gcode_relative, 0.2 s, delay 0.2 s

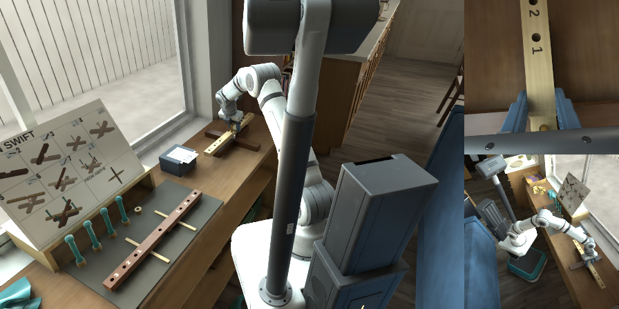R 756 36 61, 28 -27 -92, -70 -72 0, 32. Base. Camera -459 363 773, 80 -20 -57, -25 -97 -1

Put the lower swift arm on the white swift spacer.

G91 G1 X0.1 Y-0.1 Z-0.5 A0.0 B0.0 C0.0 S49.6
